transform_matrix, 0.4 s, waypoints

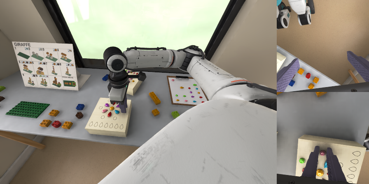R 388 -153 77, 0 0 -100, -73 68 0, 20. L 344 290 298, 0 0 -100, 0 100 0, 128. Base. Head -37 46. Camera 134 -49 468, 55 -42 -72, -61 -80 0
right matrix: -0.681 -0.732 0.004 0.388 -0.732 0.681 0.000 -0.153 -0.003 -0.003 -1.000 0.077; gripper: 0.020
left matrix: -1.000 0.000 0.000 0.344 0.000 1.000 -0.001 0.290 0.000 -0.001 -1.000 0.298; gripper: 0.128
base: 0.000 0.000 0.000
head: -0.650 0.801

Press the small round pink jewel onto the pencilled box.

right matrix: -0.682 -0.732 0.005 0.387 -0.732 0.682 0.000 -0.161 -0.003 -0.004 -1.000 0.098
head: -0.649 0.801
